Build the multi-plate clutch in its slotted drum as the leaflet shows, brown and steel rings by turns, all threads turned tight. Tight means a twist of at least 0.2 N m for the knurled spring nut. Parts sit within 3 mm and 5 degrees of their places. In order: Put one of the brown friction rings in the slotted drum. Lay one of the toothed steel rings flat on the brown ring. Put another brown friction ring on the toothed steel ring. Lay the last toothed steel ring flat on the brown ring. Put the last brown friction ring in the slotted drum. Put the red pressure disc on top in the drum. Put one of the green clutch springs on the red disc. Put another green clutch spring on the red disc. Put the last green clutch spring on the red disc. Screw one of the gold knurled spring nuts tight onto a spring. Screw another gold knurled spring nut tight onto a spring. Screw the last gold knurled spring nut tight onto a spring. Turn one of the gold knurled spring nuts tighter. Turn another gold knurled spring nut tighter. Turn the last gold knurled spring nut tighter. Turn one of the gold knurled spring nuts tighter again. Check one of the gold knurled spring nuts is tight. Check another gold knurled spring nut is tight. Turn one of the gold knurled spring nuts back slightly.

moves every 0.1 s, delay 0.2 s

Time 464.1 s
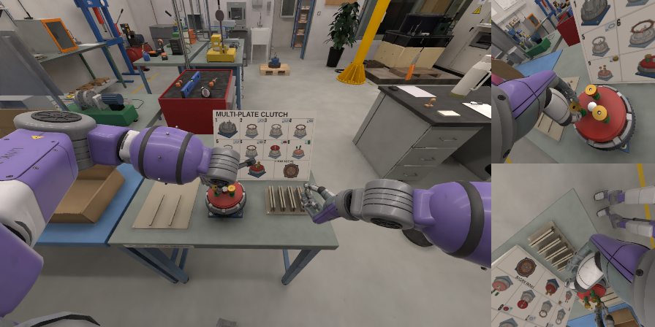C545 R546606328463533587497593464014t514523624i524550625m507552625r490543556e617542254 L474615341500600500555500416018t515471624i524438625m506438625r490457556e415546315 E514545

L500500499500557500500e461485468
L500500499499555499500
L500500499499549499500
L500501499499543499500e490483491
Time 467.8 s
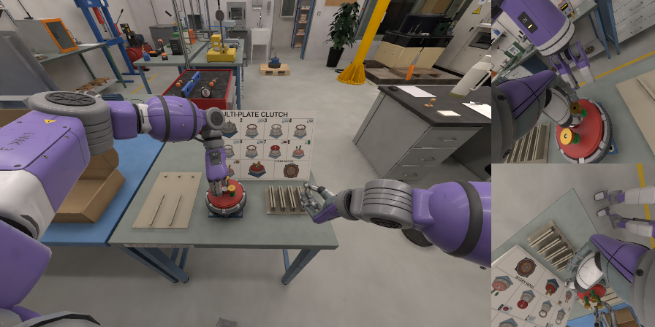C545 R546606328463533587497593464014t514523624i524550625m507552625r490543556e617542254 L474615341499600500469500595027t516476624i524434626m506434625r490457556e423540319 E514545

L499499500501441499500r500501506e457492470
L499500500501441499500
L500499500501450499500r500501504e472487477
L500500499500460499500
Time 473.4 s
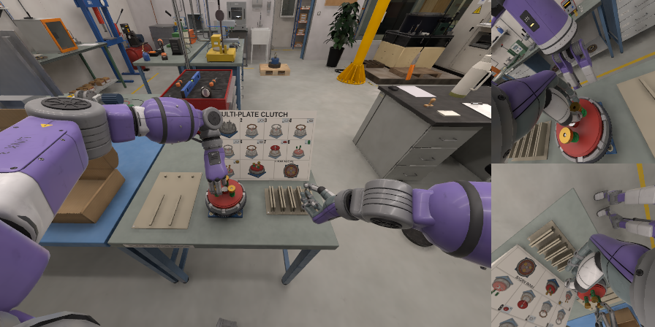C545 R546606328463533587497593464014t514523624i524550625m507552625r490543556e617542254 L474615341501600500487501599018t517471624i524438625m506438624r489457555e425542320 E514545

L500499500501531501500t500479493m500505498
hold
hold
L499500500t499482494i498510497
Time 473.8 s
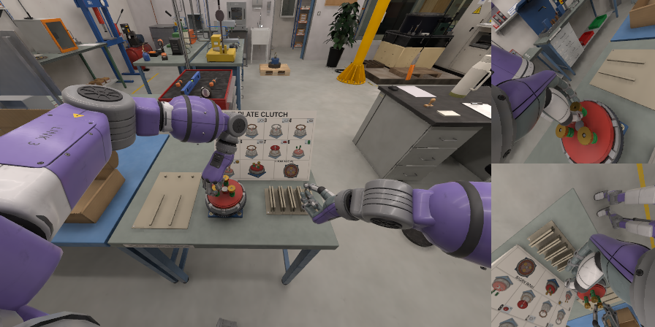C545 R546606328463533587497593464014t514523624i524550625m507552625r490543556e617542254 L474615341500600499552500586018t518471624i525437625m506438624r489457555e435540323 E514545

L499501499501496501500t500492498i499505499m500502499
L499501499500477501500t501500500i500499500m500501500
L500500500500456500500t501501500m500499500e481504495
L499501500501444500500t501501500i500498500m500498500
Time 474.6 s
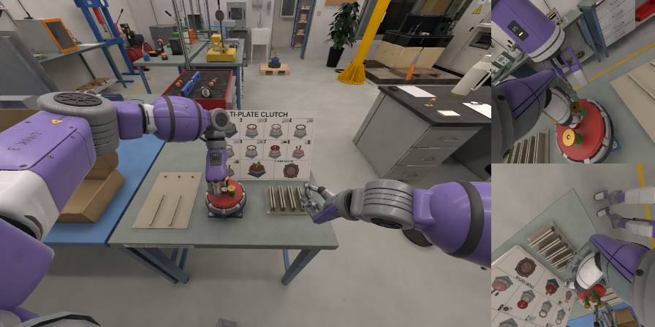C545 R546606328463533587497593464014t514523624i524550625m507552625r490543556e617542254 L474615341499600500483500599024t517474625i525435626m506436625r489457555e425541320 E514545

L499499500501441500500t499500500i500498500m500499500r500502504e454494472
L499499500501441499500t498499500i499499500r501503506
L499500500501443499500m500499501r501502507e465489471
L500500500501451499500r500501506
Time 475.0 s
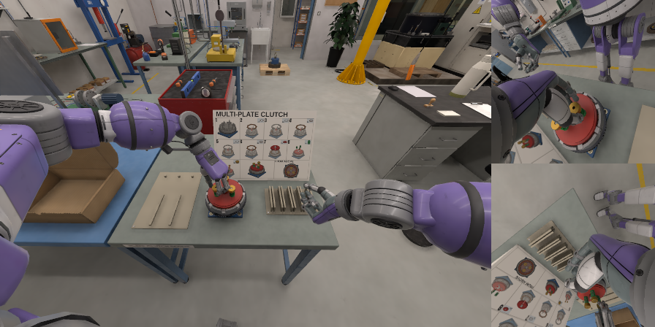C545 R546606328463533587497593464014t514523624i524550625m507552625r490543556e617542254 L474615341498600500416499554028t518475625i525432626m506433625r489457556e407540311 E514545

L501499500501462499500t499500500m500499500r500500504e485484486
L500500500500469499500r500500503
L500499500501470499500e495485495
L500499499501471500500
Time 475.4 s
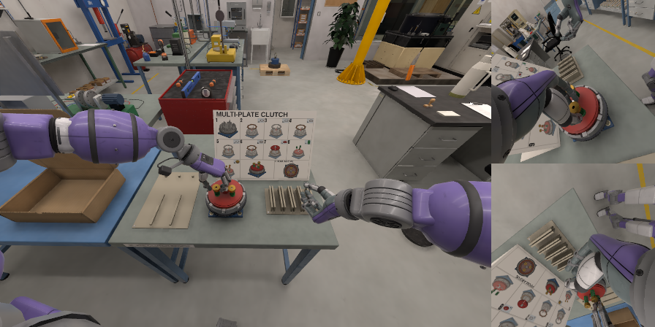C545 R546606328463533587497593464014t514523624i524550625m507552625r490543556e617542254 L474616341499600500401498489028t516475625i524432626m506432625r490460564e397535303 E514545

L501499498500472500500
L501500500500473500500
L500500501500472500500
L500500501500466500500
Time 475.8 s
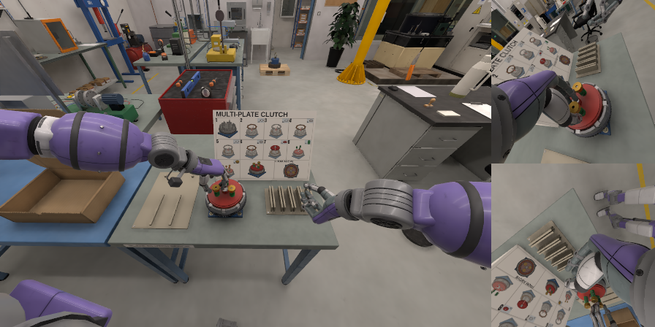C545 R546606328463533587497593464014t514523624i524550625m507552625r490543556e617542254 L474615341499600500413499450028t515475625i524432626m506432625r490460566e394532300 E514545

L500500501501458500500
L501500501501451500500e516514515
L501499501501445500500
L501499501501443500500e537513531
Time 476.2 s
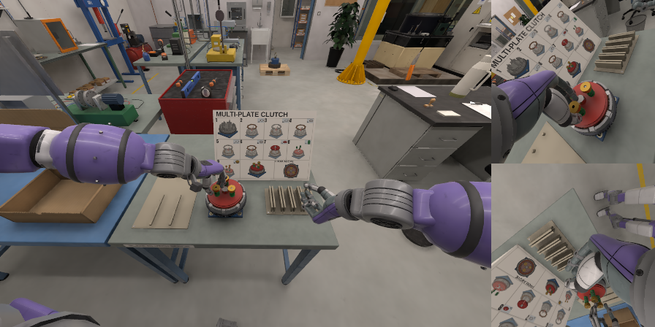C545 R546606328463533587497593464014t514523624i524550625m507552625r490543556e617542254 L474615341499600499447498415028t515475625i524432626m506432625r490460566e394538300 E514545

L501501499501440501500
L500501500501442501500e547516530
L500500499500440501500
L500500499499452502500
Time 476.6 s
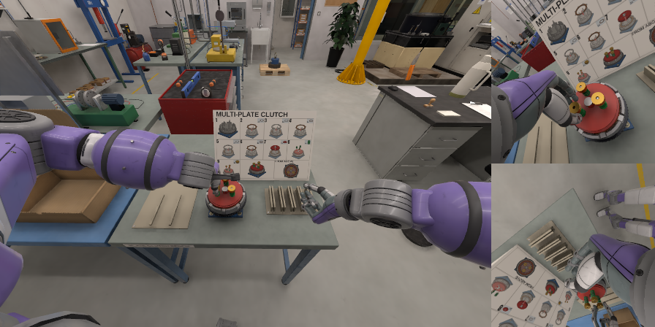C545 R546606328463533587497593464014t514523624i524550625m507552625r490543556e617542254 L474615341501600500523499403028t515475625i524432626m506432625r490460566e407544310 E514545

L501500499499473502500
hold
hold
hold
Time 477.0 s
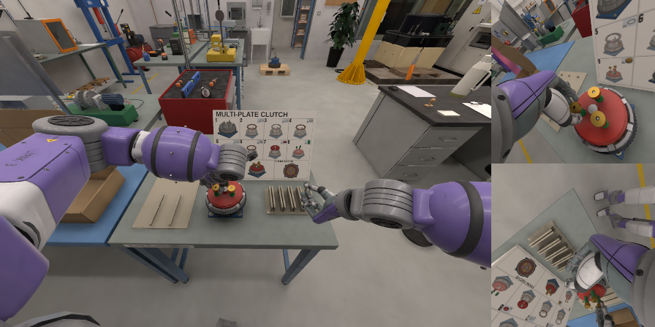C545 R546606328463533587497593464014t514523624i524550625m507552625r490543556e617542254 L474615341500600500577500436028t515475625i524432626m506432625r490460566e421550317 E514545

hold
Lt500494500i500506500m500504500
hold
L500500500500501500500t500494500i500506500m500504500
Lt500500499i500501499m500505500
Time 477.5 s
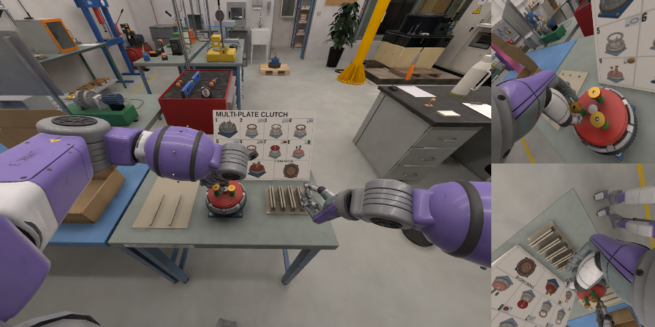C545 R546606328463533587497593464014t514523624i524550625m507552625r490543556e617542254 L474615341499600500578500437026t515474625i524433626m506433625r490460566e422550317 E514545

Lt500494498i499504498m500502499
L500501500500504499500t501486496i498508498m500504498r500500498
L500501500500523499500t502480494i498510497m500506496r500500497e484490494
L499500500500543500500m500507497r500500497
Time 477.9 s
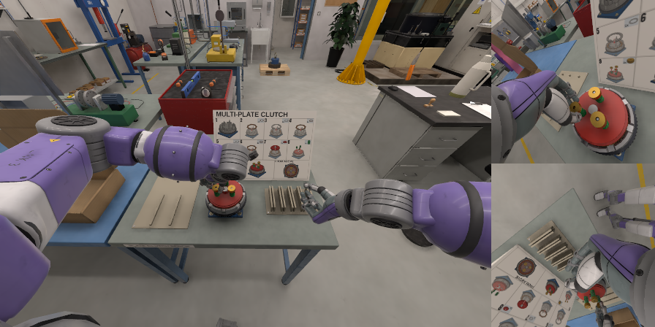C545 R546606328463533587497593464014t514523624i524550625m507552625r490543556e617542254 L474615341499600500577501436021t515472624i524436625m506436626r490460566e422550317 E514545

L499500500500555500500i499510497r500500497
L499500500500559500500t502480494i499511497m500508498r500500497e454483473
L500500500500559500500r500500497
L500500500499557499500r500500497
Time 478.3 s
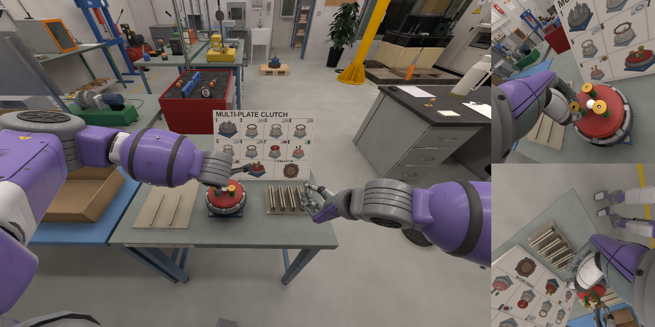C545 R546606328463532587497593464014t514523624i524550625m507552625r490543556e617542254 L474615342500600500537500407018t516470624i524437625m506437624r490459562e411545313 E514545

L500500500499555499500m499508497r500499497e470484473
L500500499499552499500
L500500499500543499500e493481493
L500500500500533499500r500499498
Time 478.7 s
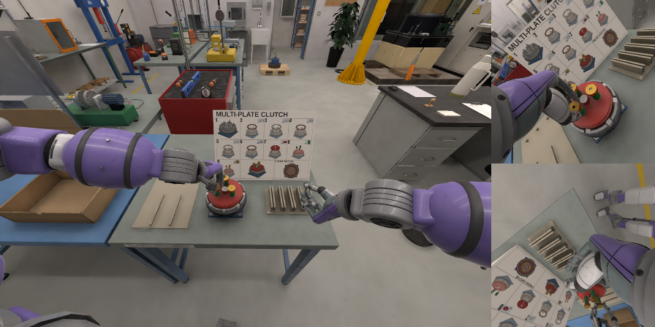C545 R546606328463533587497593464014t514523624i524550625m507552625r490543556e617542254 L474615341499600499457499410018t516469624i525437626m506436625r490459558e396538301 E514545

L501500500500528499500
L501500500500525499500
L500500500500525500500e507489507
L500500500500526501500e505502505
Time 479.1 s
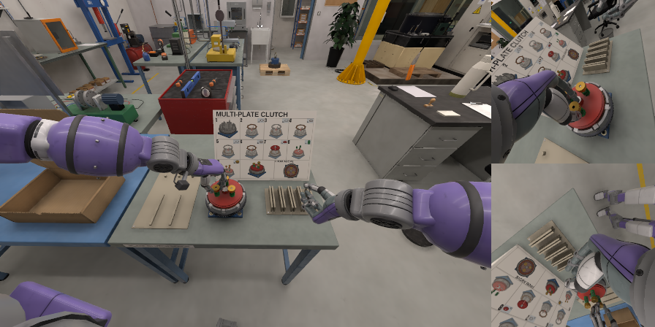C545 R546606328463533587497593464014t514523624i524550625m507552625r490543556e617542254 L474615341499600500418499443018t515469624i525437626m505437625r490458556e394531300 E514545

L501500500500527500500e502515502
L501500500499528500500e502521502
L500500500499529500500
L500500499500537500500
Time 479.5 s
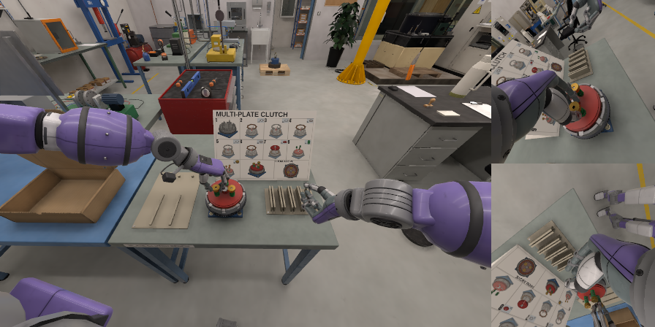C545 R546606328463532587497593464014t514523624i524550625m507552625r490543556e617542254 L474615341499600500403499476018t516470624i525438626m506437625r490458556e396531302 E514545

L501500499500548500500
L501500499500556499500
L501500499499559499500
L501500499500560500500t501480493r500499500e545506529
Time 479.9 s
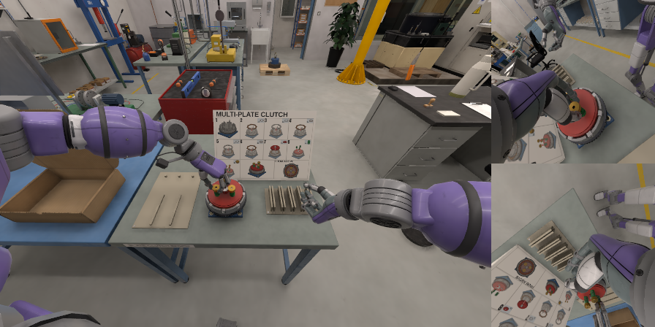C545 R546606328463533587497593464014t514523624i524550625m507552625r490543556e617542254 L474615342499600500404499529018t516470624i525438626m505437625r490458556e402538307 E514545

L501500499500559501500
L501500499500559501500e545499521
L501499499500559501500e544494518
L500500499501559501500
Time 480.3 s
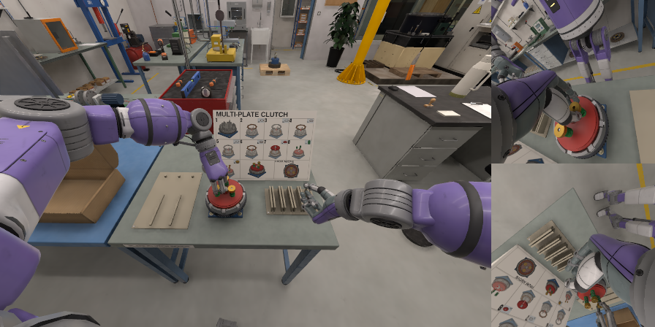C545 R546606328463533587497593463014t514523624i524550625m507552625r490543556e617542254 L474615341501600500456501590018t516470625i525438626m505438625r490457556e419542317 E514545

L500500499501558501500e531491509
L500499499501543501500
L500499499500520501500
Lt499479493m500505497
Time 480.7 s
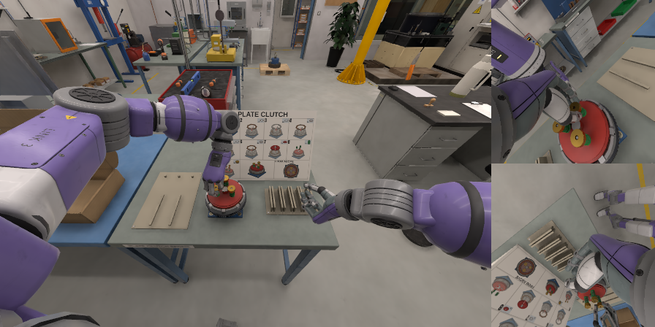C545 R546606328463533587497593464014t514523624i524550625m507552625r490543556e617542254 L474615341501600499538500593018t516471625i525438626m506438625r490457556e434539323 E514545

hold
Lt498481494i498509497
L500500499t499491498i499504499m500502499
L500500499501499501500t501500500i500499500m500500501
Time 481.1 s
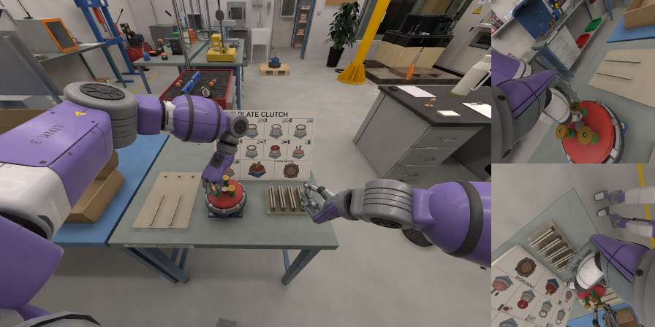C545 R546606328463533587497593464014t514523624i524550625m507552625r490543556e617542254 L474615341500600499553501585018t516471625i525438626m506438624r490457556e436539323 E514545

L500500499501483501500t500501500m500499500
L500500500501460501500t500501500i500498500m500498500e483504496
L499501501501445500500t499501500i500498500m500497500
L498501501501442500500t500503499i500496499m500496500e464502488
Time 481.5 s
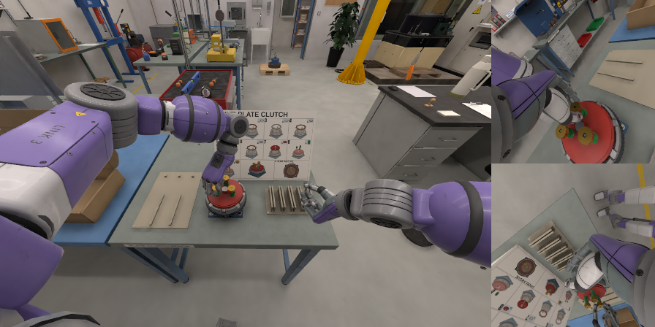C545 R546606328463533587497593464014t514523624i524550625m507552625r490543556e617542254 L474615341500600499547501588021t517473625i525436626m506437625r490457556e436539323 E514545

L498500500501441500500t501503499i500497500m500498500
L499499501501441500500e455498480
L499501501500440500500t500499500i500498500m500499500r500501503
L499501501500440500500i499499500r500503506e453494473
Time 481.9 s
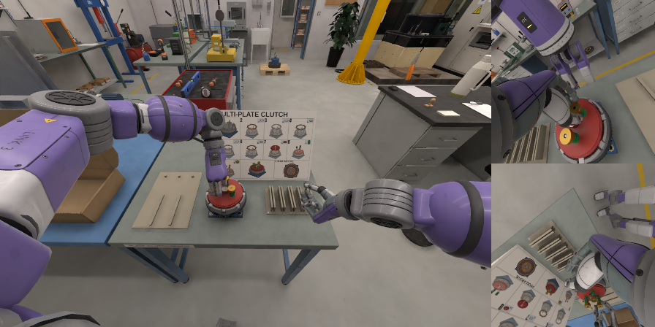C545 R546606328463532587497593464014t514523624i524550625m507552625r490543556e617542254 L474615341500600500470500595028t516476624i525433625m506434625r490457556e423540319 E514545

L499500500501441500500t498498501r500503507
L499500500501441500500t499499500i499500500m501499501r500501506
L499499500501449499500r500500504e472487475
L500499500501461499500
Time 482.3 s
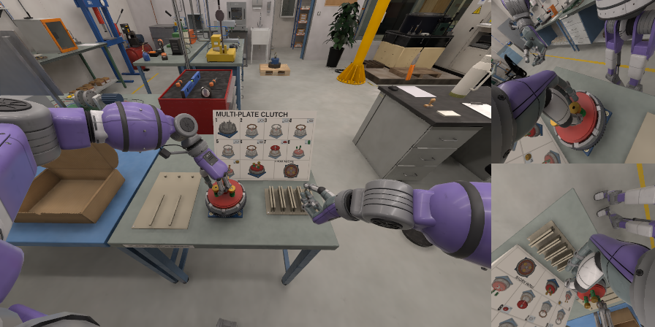C545 R546606328463533587497593464014t514523624i524550625m507552625r490543556e617542254 L474616341499600500409499541028t516475625i524431626m506433625r490460561e405538309 E514545

L501499500501469499500e491484491
L500501499500471500500t499500500r500500501
L500499499500471500500e493496493
L500499499500471499500
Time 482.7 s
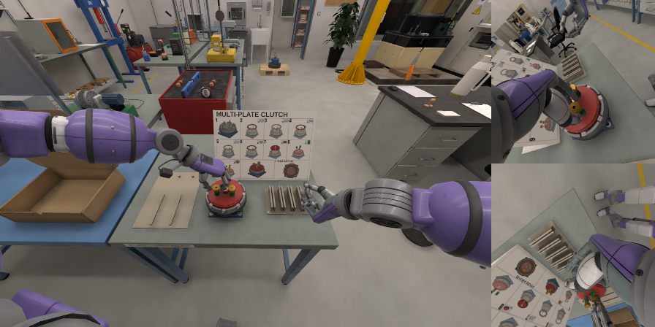C545 R546606328463533587497593464014t514523624i524550625m507552625r490543556e617542254 L474616341499600500402499482028t516475624i524432625m507432626r490460565e396533302 E514545

L500501499500471499500
L500500501500472500500
L501500501500466501500
L500500501501459500500
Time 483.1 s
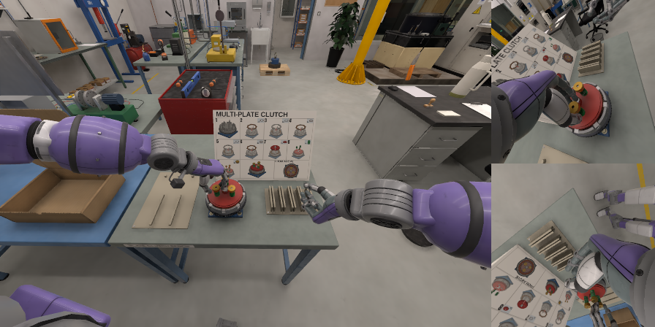C545 R546606328463533587497593464014t514523624i524550625m507552625r490543556e617542254 L474616341500600499417499444028t515475624i524432625m507432626r490460566e394534299 E514545

L501499501502451500500
L501499501501445500500e525514524
L501500501501442500500
L500500501500442501500e543515532
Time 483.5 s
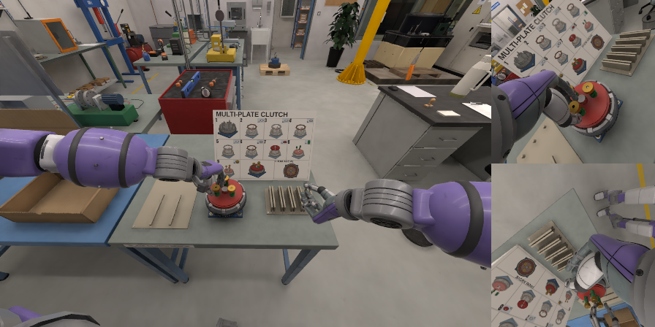C545 R546606328463533587497593464014t514523624i524550625m507552625r490543556e617542254 L474615341500600499459499409028t515475624i524432625m507432626r490460566e395540300 E514545

L500501500500441501500
L501500499500440501500e548517526
L500501498499449502500
L501500499499469502500
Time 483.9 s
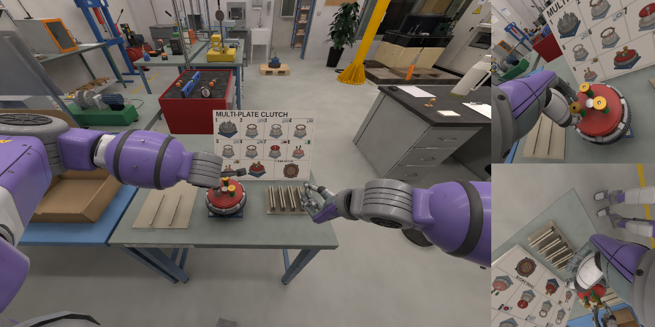C545 R546606328463532587497593464014t514523624i524550625m507552625r490543556e617542254 L474615342501600500540500408028t515475624i524432625m507432626r490460566e411547312 E514545

hold
hold
hold
L500500500t500496500i500504500m500505500
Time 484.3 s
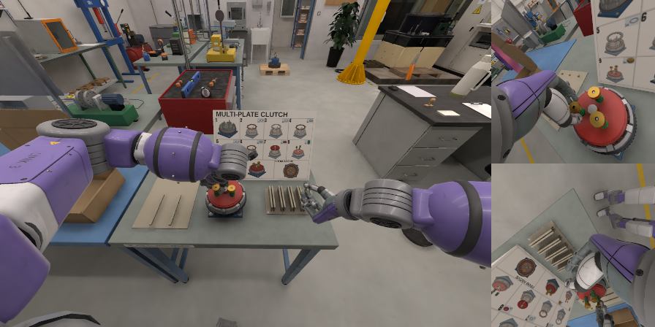C545 R546606328463533587497593464014t514523624i524550625m507552625r490543556e617542254 L474615341500600500578500437028t515475624i524432625m507432626r490460566e421551317 E514545

Lt500495500i500505500m500506500
Lt500495500i500505500m500506500
L500500500500501500500t500501500i500506500m500501499
Lt501495499i500503499m499504498
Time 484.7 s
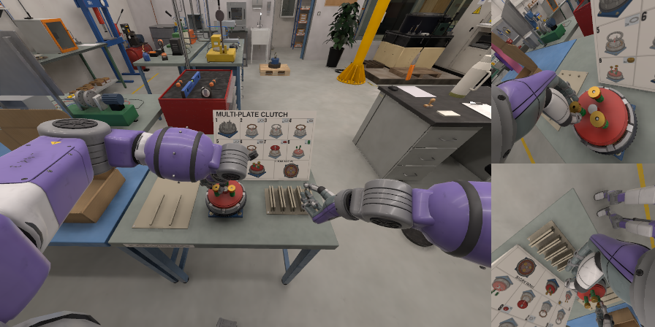C545 R546606328463533587497593464014t514523624i524550625m507552625r490543556e617542254 L474615341500600500577500437022t515472624i524435626m507435626r490460566e422551317 E514545

L500500500500505500500t501487496i499505498m499507497r500500497
L500500500500523500500t501485495i499506497m500508497
L500500500500543499500t501486496r500500497e469485488
L500500500500555499500i499507498r500500497
